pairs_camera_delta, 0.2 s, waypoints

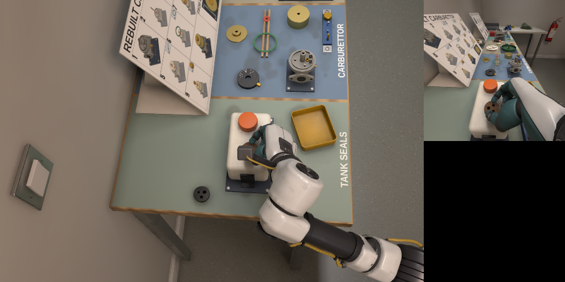R 85 16 941, -43 18 88, 36 -87 35, 9, tips 17 30 123, 16 66 125, 7 43 67, -10 40 59, -21 39 54. Base. Camera 1815, -12 -42 -90

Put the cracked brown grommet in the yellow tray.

position x=-1 y=-3 z=-5 rotation rx=-0.2 ry=-0.1 rz=+0.0 grip=-9 thumb thumb_x=+4 thumb_y=+39 thumb_z=-21 index index_x=+7 index_y=-42 index_z=-24 middle middle_x=+0 middle_y=+0 middle_z=-2 ring ring_x=+0 ring_y=+1 ring_z=-2 little little_x=+0 little_y=+1 little_z=-1 | base forward=+0 left=+0 turn_left=+0.0
